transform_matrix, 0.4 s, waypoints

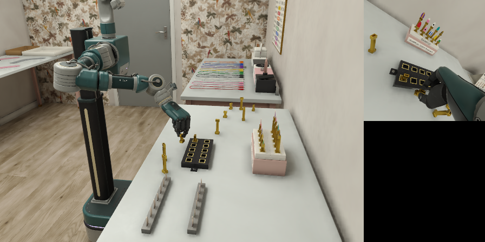R 491 -412 70, 4 -4 -100, 92 -40 5, 0, tips 15 35 124, 17 56 125, 6 44 71, -10 41 62, -21 39 57. Base. Camera 687 -1475 579, -17 91 -39, 98 17 -2
matrix: 0.397 0.917 0.040 0.491 0.918 -0.396 -0.035 -0.412 -0.016 0.051 -0.999 0.070; gripper: 0.000; thumb: 0.015 0.035 0.124; index: 0.017 0.056 0.125; middle: 0.006 0.044 0.071; ring: -0.010 0.041 0.062; little: -0.021 0.039 0.057
base: 0.000 0.000 0.000

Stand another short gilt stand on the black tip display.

matrix: 0.081 0.996 0.042 0.536 0.997 -0.080 -0.019 -0.406 -0.016 0.043 -0.999 0.071; thumb: 0.016 0.038 0.124; index: 0.017 0.053 0.124; middle: 0.006 0.043 0.071
